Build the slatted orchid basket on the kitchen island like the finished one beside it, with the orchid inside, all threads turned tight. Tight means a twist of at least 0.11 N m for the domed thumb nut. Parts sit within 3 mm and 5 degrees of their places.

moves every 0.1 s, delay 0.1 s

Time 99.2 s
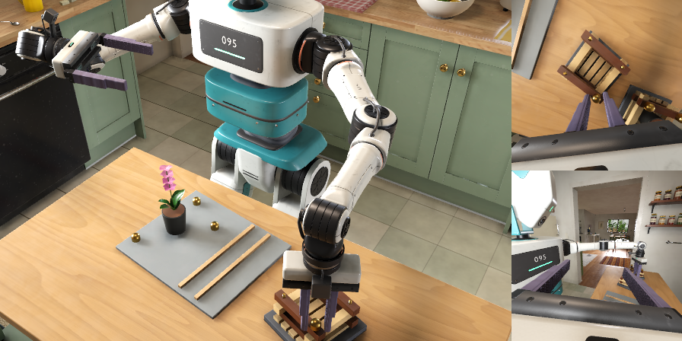C538 R436641526596507473473513405128e379676608 L529715409500600500600500497031e558651478

L500501500500441500500
L500500500500440500500
L500500500500440500500
L500500500500440500500e500497499
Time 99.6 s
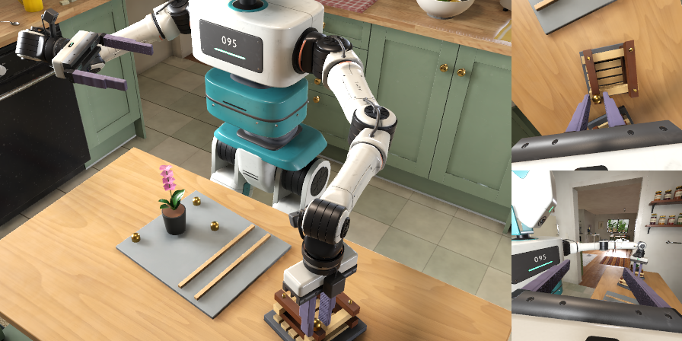C538 R436641526596507473473513405128e379676608 L529716409500600500574500567031e558651478

L500500500500440500500
L500500500500440500500
L499500500500440500500
L499500500500440500500
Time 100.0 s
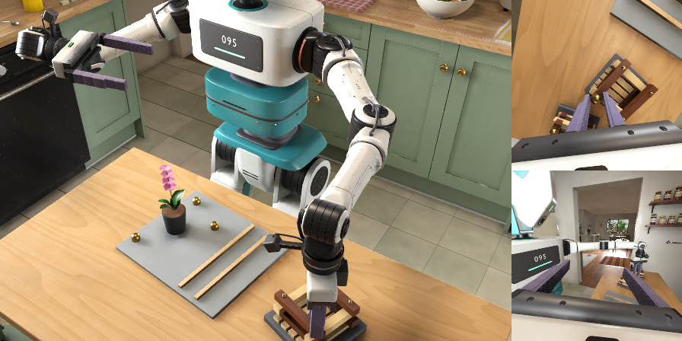C538 R436641526596507473473513405128e380675608 L529716409500600500483500599031e558651478

L500500500500440500500
L501500500500440500500
L500500500499440500500
L500500500499440500500
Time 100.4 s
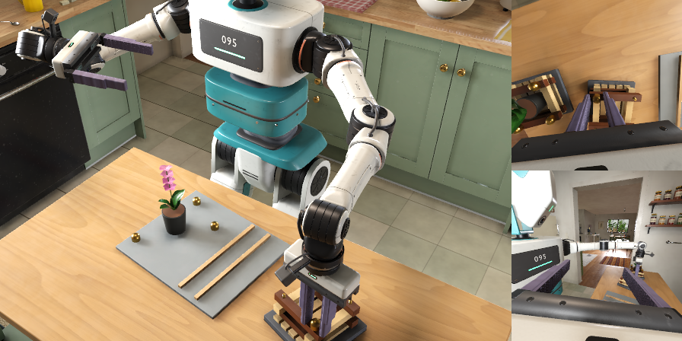C538 R436641526596507473473513405128e380675608 L529716409500600500412500548031e558651478

L500500500500440500500
L500500500500440500500
L500500500500440500500
L500500500500440500500
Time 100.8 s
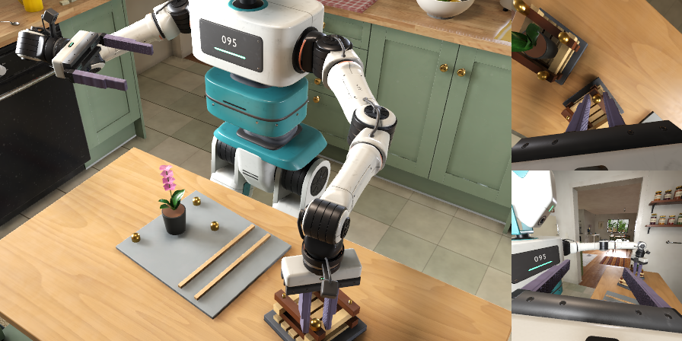C538 R436641526596507473473513405128e380675608 L528716409500600500408500461031e558651478

L500500500500440500500
L500500500500440500500
L500500500500440500500
L500500500500440500500
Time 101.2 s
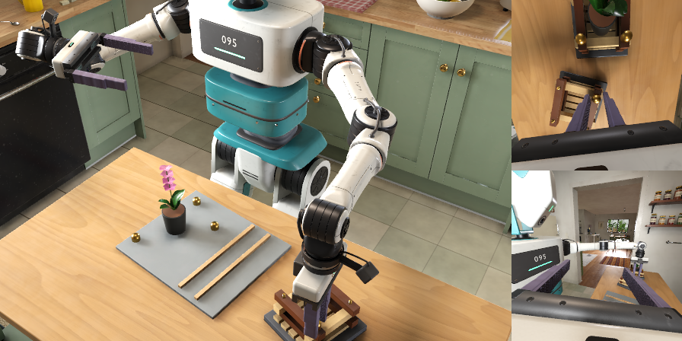C538 R436641526596507473473513405128e380675608 L528716409500600500473500404031e558652478

L500500500500440500500e500497499
L500500500500444500469
L500499500500465500500
L500500501500487500500
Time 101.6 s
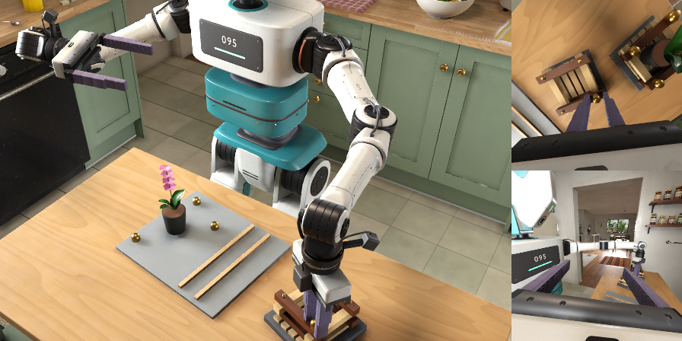C538 R436641526596507473473513405128e380675608 L528716409500600500547500412031e558651478

hold
hold
L500500500
hold
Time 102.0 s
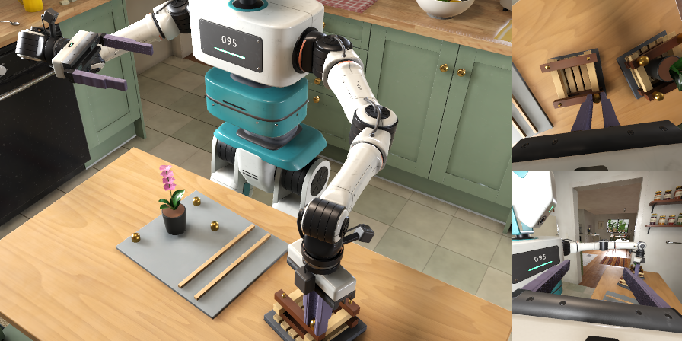C538 R436641526596507473473513405128e380675608 L528716409500600499557499418019e559651478

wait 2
L500500500501525500500
L500500500501550500500
L500500500500559500500
L500500500500560500500
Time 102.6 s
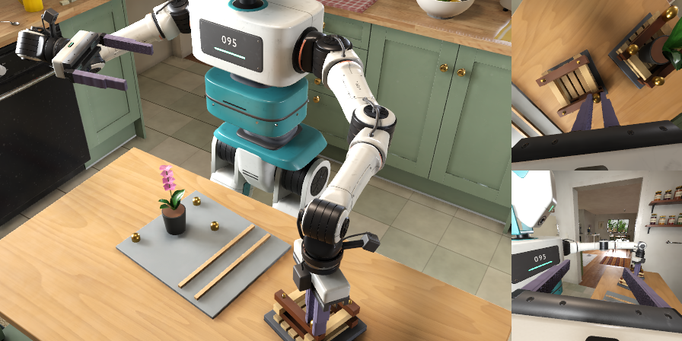C538 R436641526596507473473513405128e380675608 L528716409500600500513500401019e558651478

L500500500500560500500
L500500500500560500500
L500500500500560500500
L500500500500560500500
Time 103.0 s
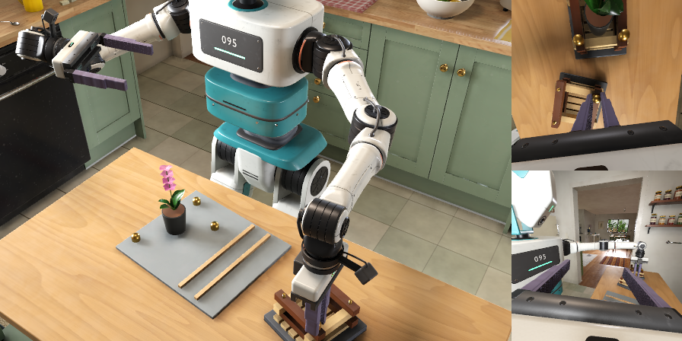C538 R436641526596507473473513405128e380675608 L528716409500600500431500428019e559651478

L500500500500560500500
L500500500500560500500
L500500500500560500500
L500500500500560500500
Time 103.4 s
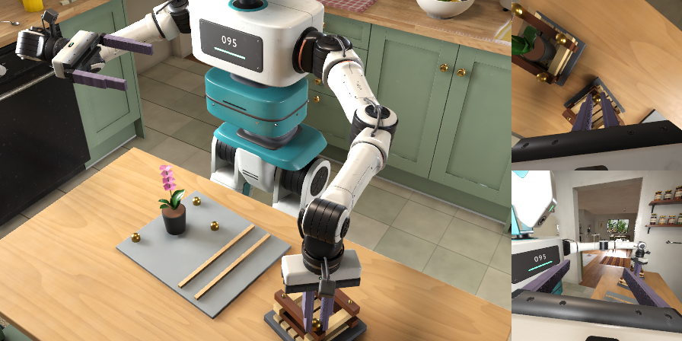C538 R436641526596507473473513405128e380675608 L529716409500600500400500509019e559651478

L500500500500560500500
L500500500500560500500
L500500500500560500500
L500500500500561500500
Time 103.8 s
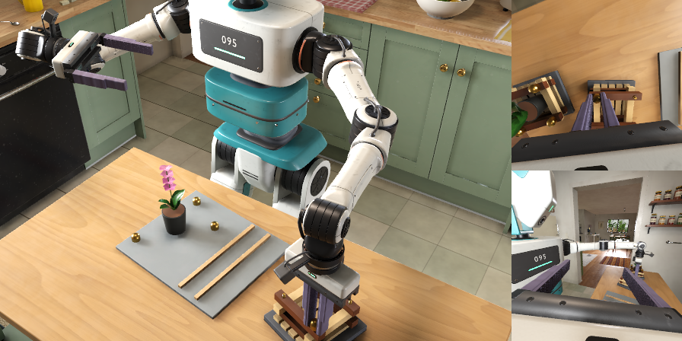C538 R436641526596507473473513405128e379675608 L529716409500600500445500584019e559651478

L500500500500561500500
L500500500500560500500
L500500500500560500500
L500499500500560500500
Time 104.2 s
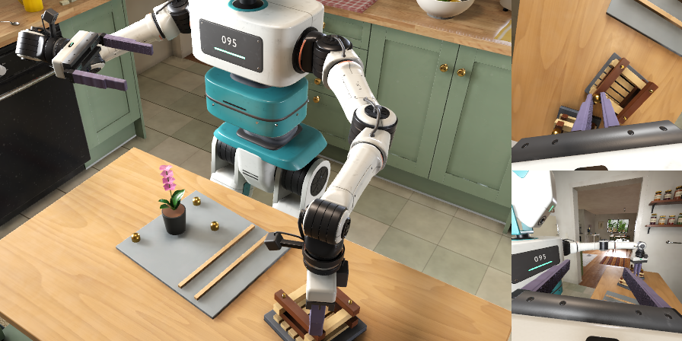C538 R436641526596507473473513405128e380675608 L529716409500600500521500598019e558651478

L500499500500560500500
L500499500500560500500
L500499500500560500500
L500499500500556500512
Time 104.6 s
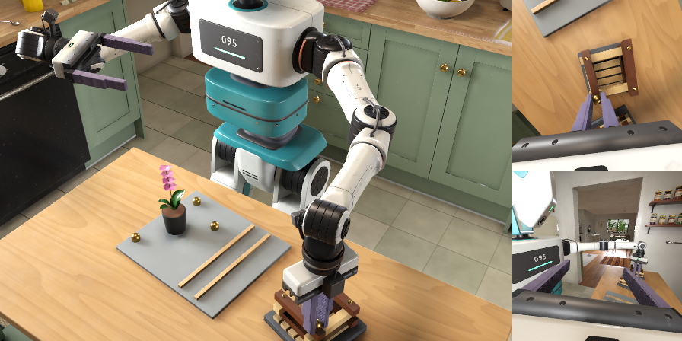C538 R436641526596507473473513405128e379675608 L529716409500600500594500534019e558651478

L500499500500535500500
L500499500500513500500
hold
hold
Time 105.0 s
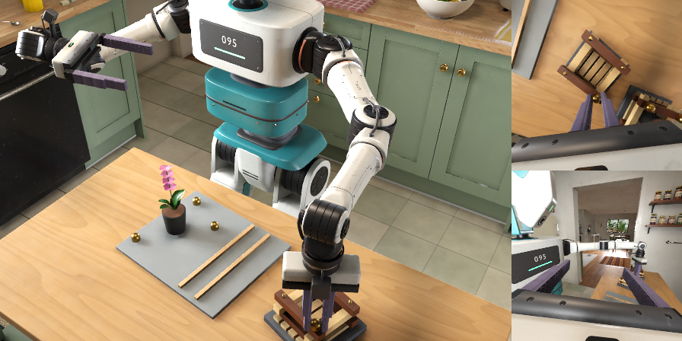C538 R436641526596507473473513405128e379675608 L529715409500600500600500492031e558651478

hold
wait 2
L500500500500475500500
L500500500500450500500
L500501500500441500500
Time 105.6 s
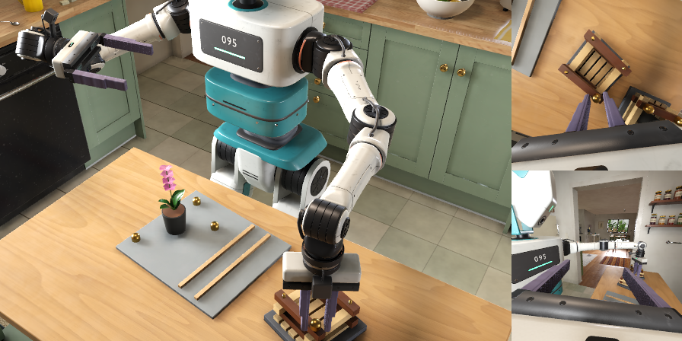C538 R436641526596507473473513405128e380675608 L529715409500600500598500517031e558651478

L500501500500440500500
L500500500500440500500
L500500500500440500500
L500500500500440500500
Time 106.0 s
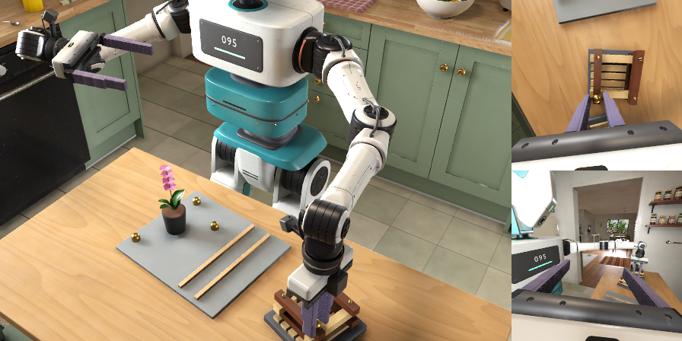C538 R436641526596507473473513405128e380675608 L529716409500600500548500588031e558651478

L500500500500440500500e502497500
L500500500500440500500
L500499500500440500500
L499500500500440500500
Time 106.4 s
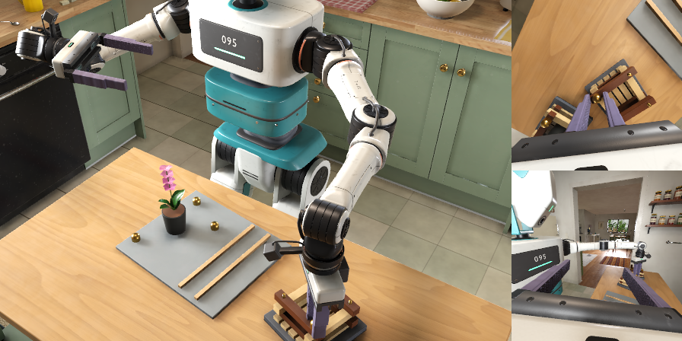C538 R436641526596507473473513405128e380675608 L529716409500600500461500592031e558651478

L500500500500440500500
L500500500500440500500
L500500500500440500500
L500500500500440500500
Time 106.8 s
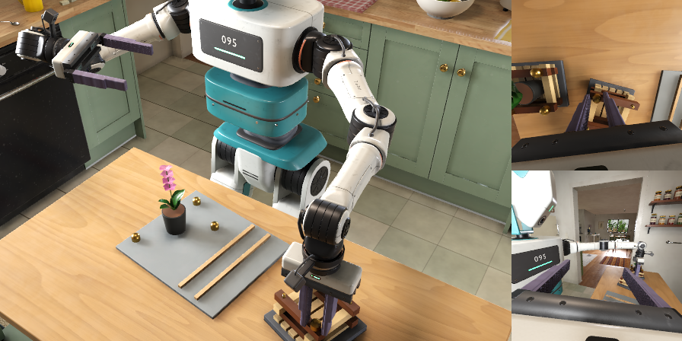C538 R436641526596507473473513405128e380675608 L528715409500600500404500527031e558651478

L500500500500440499500
L500500500500440499500
L500500500500440500500
L500500500500440500500
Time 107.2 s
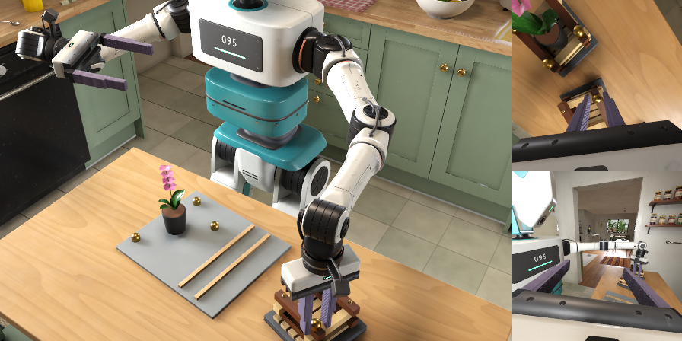C538 R436641526596507473473513405128e380675608 L528715409500600500419500442031e558651478

L500500500500440500500
L500500500500440500500
L500500500500440500500
L500500500500440500500
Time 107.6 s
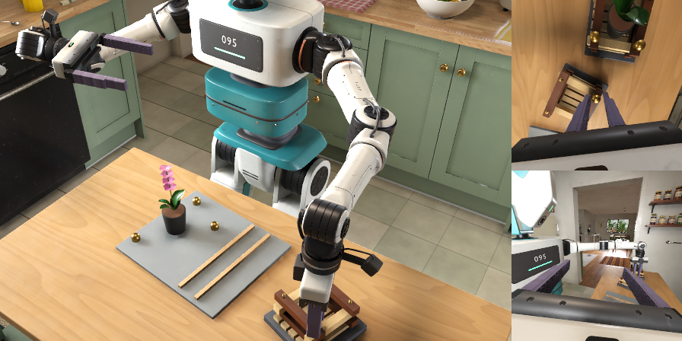C538 R436641526596507473473513405128e380675608 L528716409500600500495500400031e558652478

L500500500500444500469
L501500500500465500500
L500500501500487500500
L500500500
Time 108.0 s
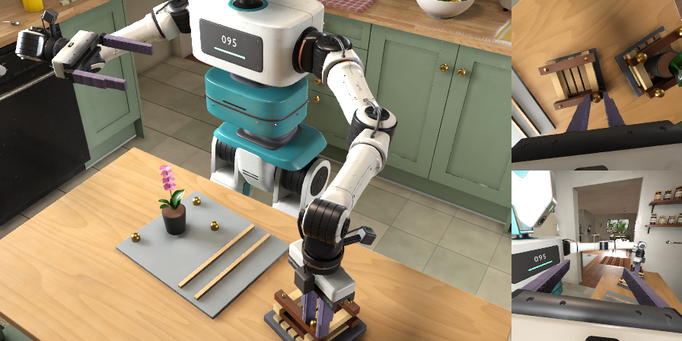C538 R436641526596507473473513405128e380675608 L528716409500600500556500417020e558652478

hold
hold
hold
hold
L500500500500525500500
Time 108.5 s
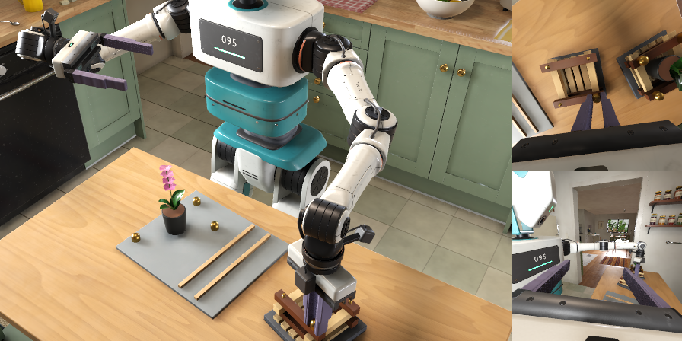C538 R436641526596507473473513405128e380675608 L528716409500600500557500418019e558652478

L500500500500550500500
L500500500500559500500
L500500500500560500500
L500500500500560500500
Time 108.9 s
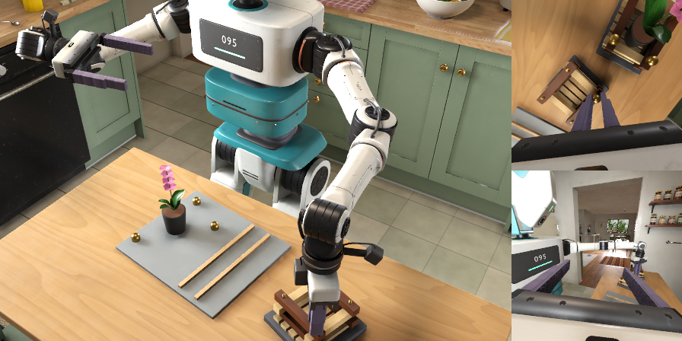C538 R436641526596507473473513405128e380675608 L528716409500600500479500402019e558652478

L500500500500560500500
L500500500500560500500
L500500500500560500500
L500500500500560500500
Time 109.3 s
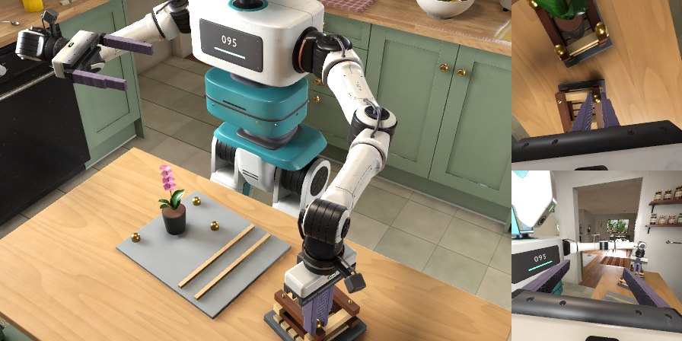C538 R436641526596507473473513405128e380675608 L528716409500600500411500455019e558652478

L500500500500560500500
L500500499500560500500
L500500499500560500500
L500500499500560500500
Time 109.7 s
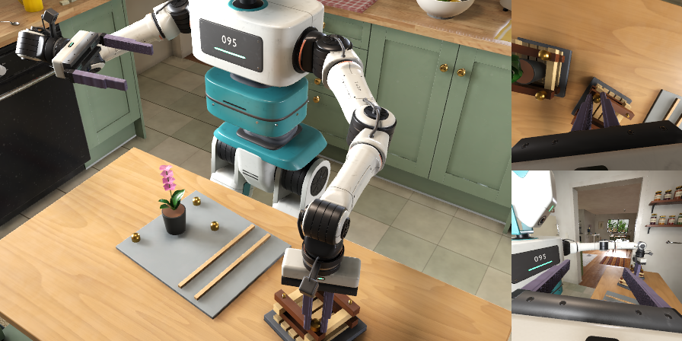C538 R436641526596507473473513405128e380675608 L529716409500600500409500542019e558652478

L500500500500560500500
L500500500500560501500
L499500500500560501500
L499500500500560500500
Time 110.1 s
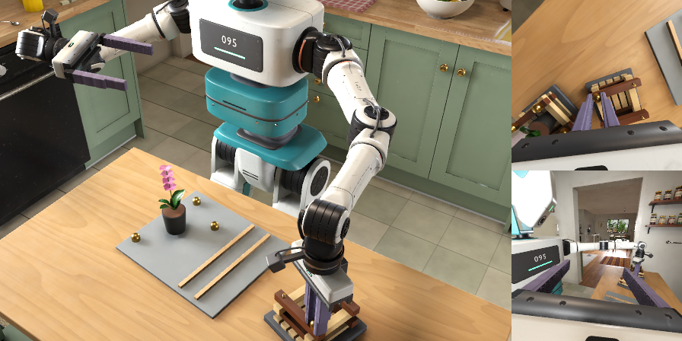C538 R436641526596507473473513405128e380675608 L529716409500600500476500597019e558652478

L499500500500561500500
L499499500500561500500
L500499500500560500500
L500499500500560500500
